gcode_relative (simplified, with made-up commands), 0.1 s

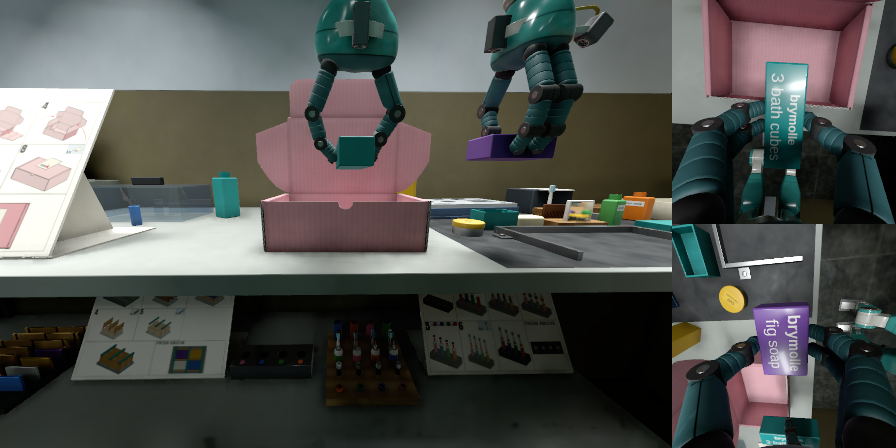R 494 -228 158, 10 -3 -99, -99 0 -10, 47, tips 0 -33 145, 12 32 147, -12 32 147. L 493 -21 148, 27 1 -96, 3 -100 -1, 35, tips 0 27 145, 12 -25 146, -12 -25 147. Base. Head 0 12. Camera 183 0 111, 98 0 -20, 0 -100 0

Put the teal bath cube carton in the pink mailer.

T1 G91 G1 X0.0 Y0.0 Z0.0 A0.0 B0.0 C0.0 S32.6
T2 G91 G1 X8.2 Y-0.1 Z-1.3 A0.0 B0.0 C-0.2 S20.3
